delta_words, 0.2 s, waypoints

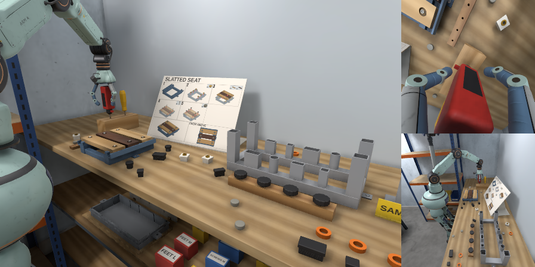R -448 204 1157, 0 100 0, -78 0 62, 68, tips 0 -42 147, 36 21 147, -36 21 147. Base. Camera 354, 0 30 95, 100 2 0

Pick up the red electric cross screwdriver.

R down 3 tipaway 0 open 1t500501500i500500500m500500500 B500500500
